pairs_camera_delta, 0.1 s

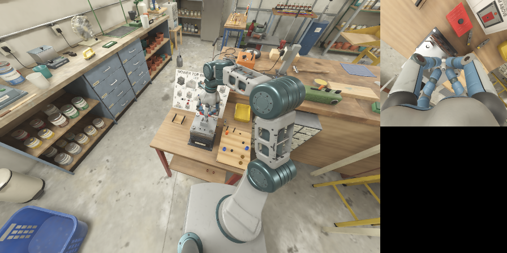R 100 -84 746, 0 60 80, 96 22 -16, 20, tips 0 -20 158, 20 0 157, 0 20 158, -20 0 157. Base. Camera 748, 0 -60 -80

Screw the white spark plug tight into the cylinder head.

position x=+0 y=-1 z=-1 rotation rx=+0.0 ry=-17.2 rz=-22.7 thumb thumb_x=+0 thumb_y=+0 thumb_z=+0 index index_x=+0 index_y=+0 index_z=+0 middle middle_x=+0 middle_y=+0 middle_z=+0 ring ring_x=+0 ring_y=+0 ring_z=+0 | base forward=+0 left=+0 turn_left=+0.0
